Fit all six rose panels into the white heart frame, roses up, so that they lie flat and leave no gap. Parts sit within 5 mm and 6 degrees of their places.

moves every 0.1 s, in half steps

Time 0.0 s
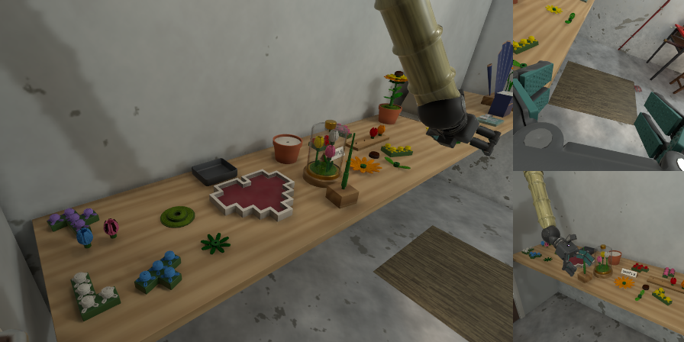C529 R636575434571550549559494420112e528447384

hold
R499504498
R499516498e500516500
R500532500e500532500
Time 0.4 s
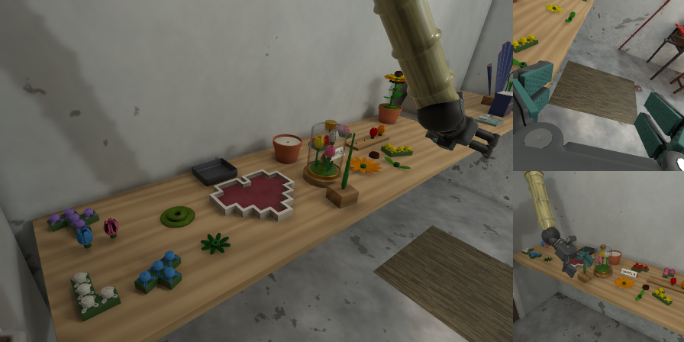C529 R636577433571550549559494420112e528449385

R500544500e500546500
R500550500e499550502
R500546500e501546502
R500544500e500544500
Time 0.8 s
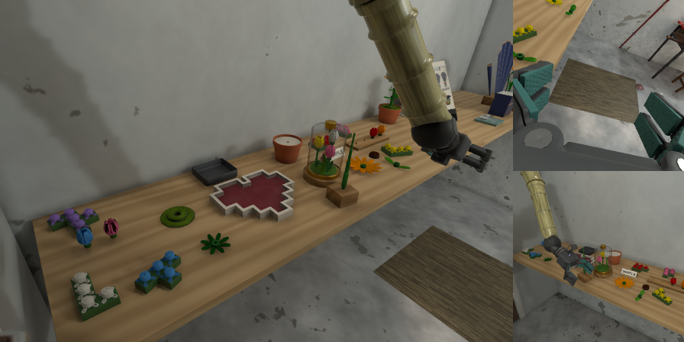C529 R636588434571550549559494420112e528459385

R499542498e500544500
R499538498e500538500
R500536500e500536500
R500538500e500538500
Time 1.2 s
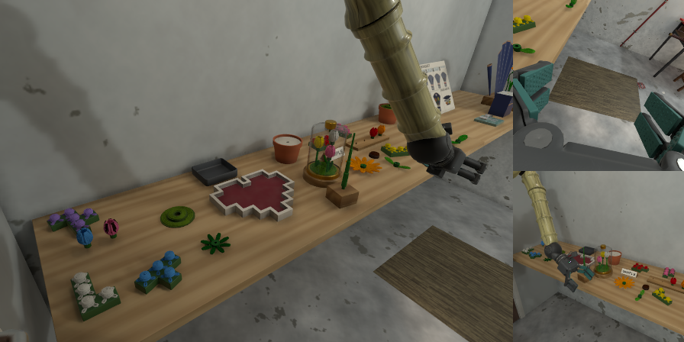C529 R636597434571550549559494420112e528468385

R500530500e501530496
R500516500e501516496
hold
R499498498
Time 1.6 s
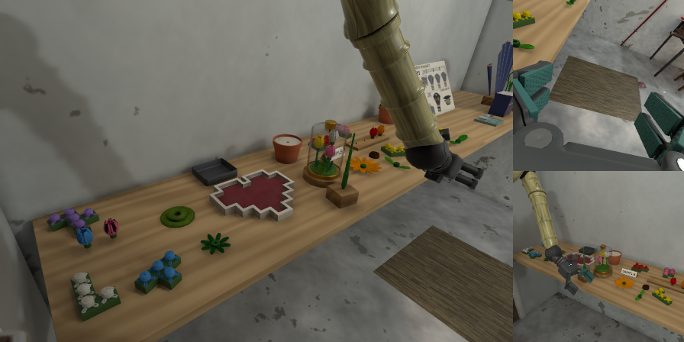C529 R636600434571550549559494420112e528472384

hold
hold
R491500496505502505500e510486508
R479498491511504509500e523466516
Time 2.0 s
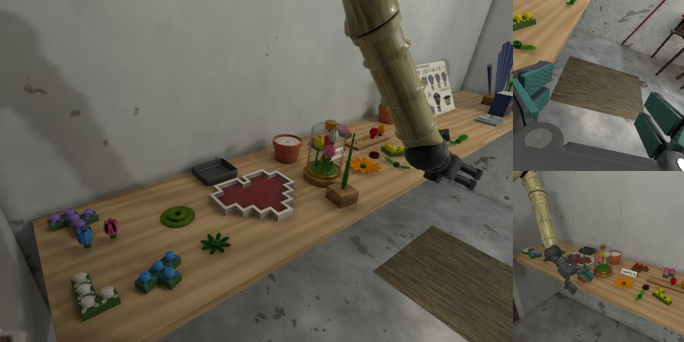C529 R635600433571550550558498419112e529471385

R460496484518506520500e534448520
R442496478527510530500e529440509
R428494472533512539500e522440496
R418494466537514544500e521442492
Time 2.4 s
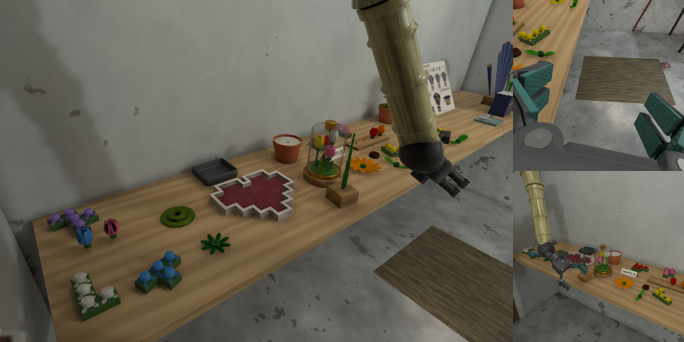C529 R622599428562555556549529417112e535459386

R414494465536516548500
R418496466533518551500
R419498468529518552500
R419498468527518553500e537456515
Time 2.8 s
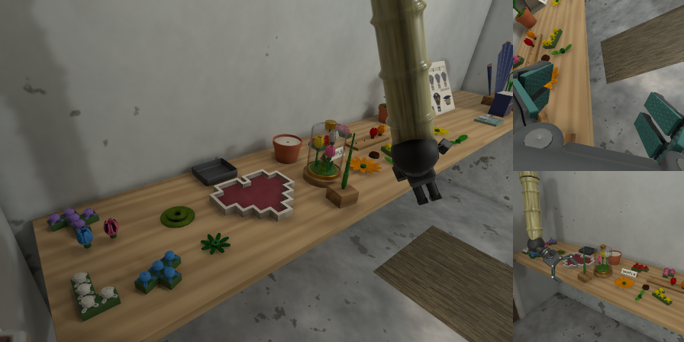C529 R603598420549562562520561424112e540447385

R417498469525520555500e541462520
R419500468524522556500e542468524
R419500468520522557500e527474509
R421500468516522558500e524480510
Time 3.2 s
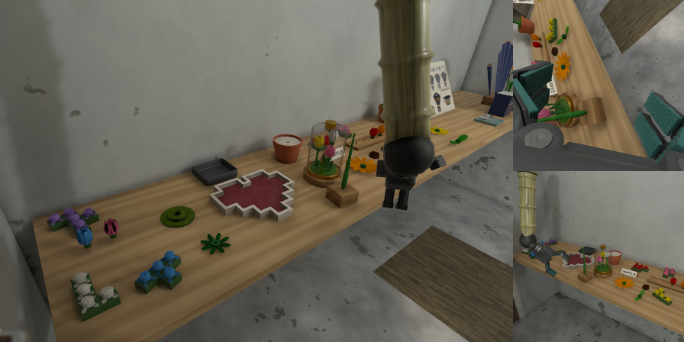C529 R586597413533568566479573435112e547440388

R421500468513524556500e534484524
R421502468511526557500e542492538
R423504469508526558500
R426504471506526559500
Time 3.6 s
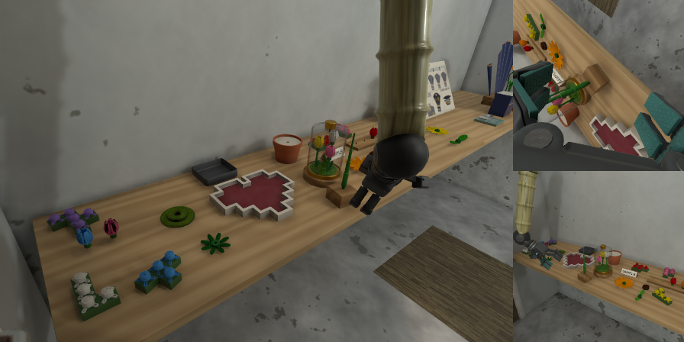C529 R569598406516573567438560449112e555438395

R423502469503528557500
R423502469501528558500
R426504471499530558500e544526554
R428506470495530557497e544534556
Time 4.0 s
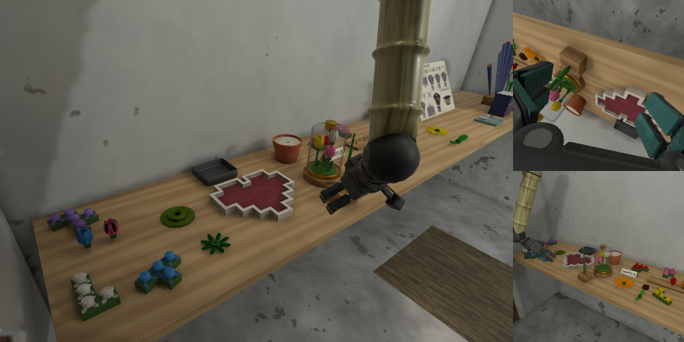C529 R552598400500576565409528468112e563442404

R428506470492530556500e539538553
R428504470492530554495e535544551
R428504470490532555500
R428506472486532556497
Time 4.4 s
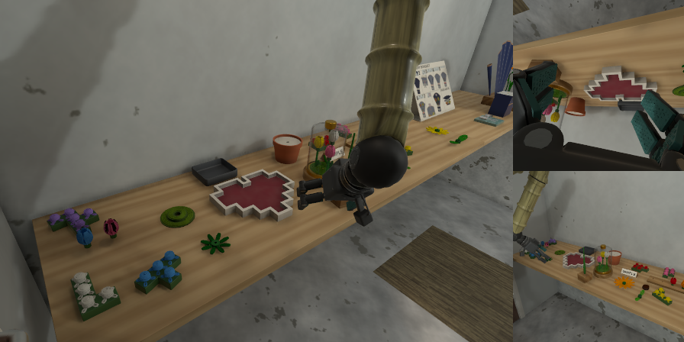C529 R537599393485577562401488492103e570451415

R430506471484532554500
R432506471483532552500
R429506470481534551497
R431508469479534551494
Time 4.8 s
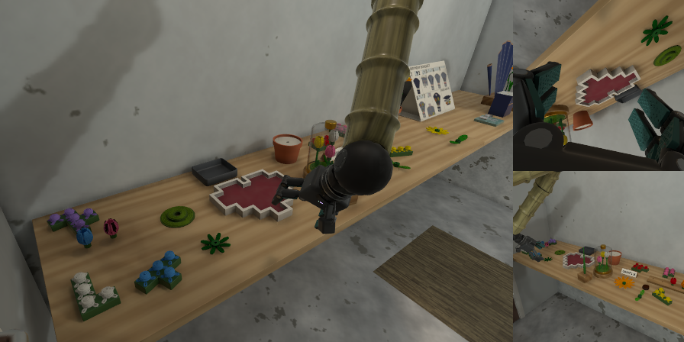C529 R522600387472577558414453521097e575464423

R432508471477534552500
R432508473476532550500
R434508472476532548497e519584530
R434508470473534547494
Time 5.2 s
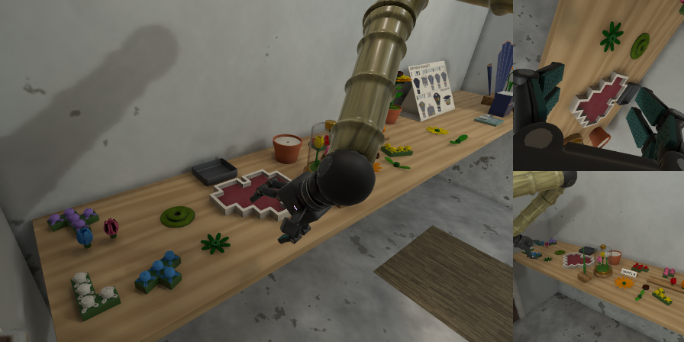C529 R507601381459574554445433550091e578480430

R434510470470534548500
R432510473470534548500
R434510472469532546500
R434510470467532546494
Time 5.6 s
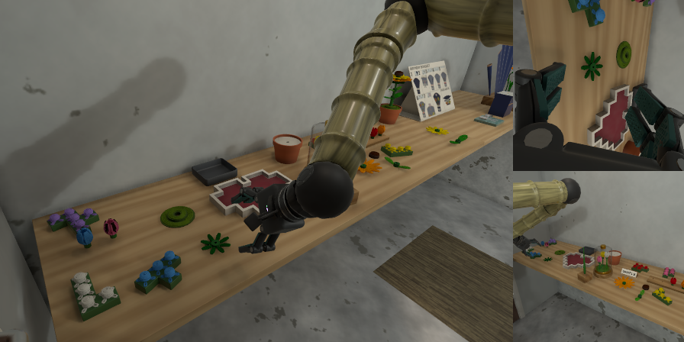C529 R493603375449570549484436575087e579499433

R436510472467532544500
R436512472467532544500
R437512474464532543500
R437512474464532543500
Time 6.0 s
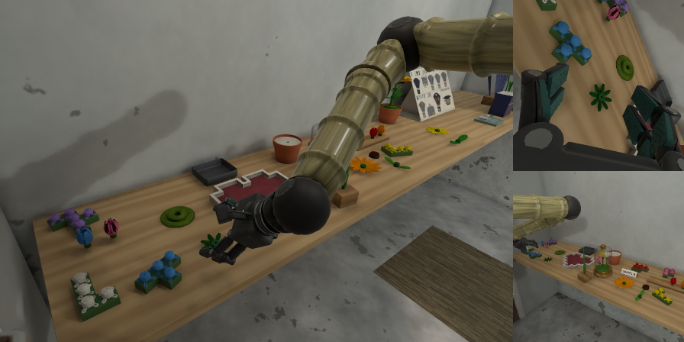C529 R479605369440565546523459588084e580518432

R439512473464530541500
R441514473463530539500
R450512476468524536500
R461510479474518528500
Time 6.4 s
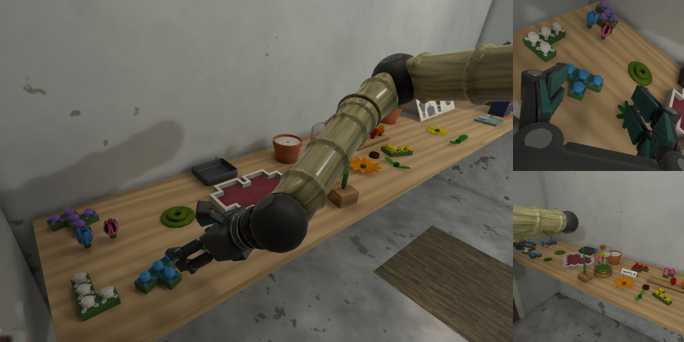C529 R467607364433559544548490587084e579536428

R474506487482512519500
R483506492491508511500
R493504496495504505500
R499502498499500502500
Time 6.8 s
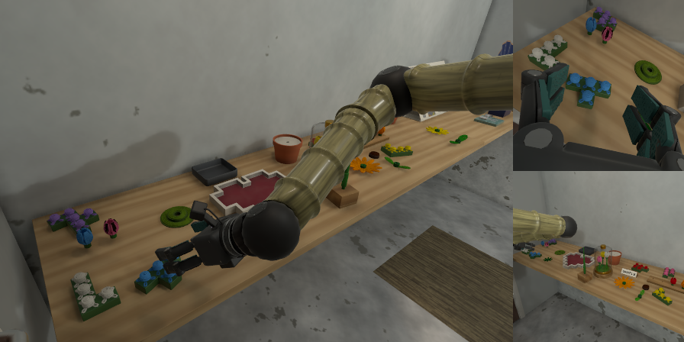C529 R464608363431558544554500584084e579543426

hold
hold
R488508503500498500485
R475518507500498500462
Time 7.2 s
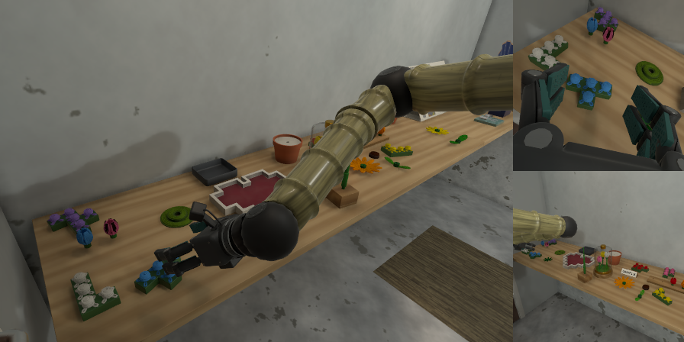C529 R462609363430558543553500585080e579543426

R468526511500498500500
R466532511500498500471
R470538510500498500500
R477542508500498500500
